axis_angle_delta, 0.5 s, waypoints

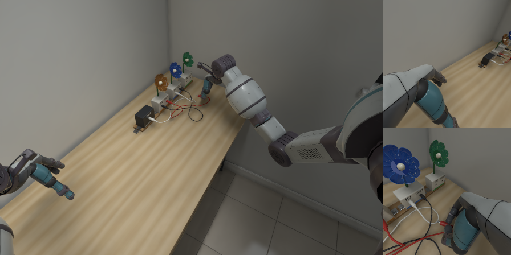R 678 -595 64, 17 34 -92, 33 -90 -27, 0, tips 24 44 133, 27 68 135, 9 56 78. L 804 132 180, -33 -33 -88, -90 38 20, 119, tips 22 14 152, 30 -130 154, 6 -130 154. Base. Camera 309 264 795, 31 -62 -72, -88 -48 4

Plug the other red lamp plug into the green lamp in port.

right position: 6.6 -10.0 -1.7; rotation: 0.09 0.07 -0.99 19.3; thumb: 0.2 1.7 -0.9; index: 0.4 -1.6 -1.1; middle: 0.0 0.0 0.0
left position: 0.0 0.0 0.0; rotation: -0.59 0.79 -0.17 0.1
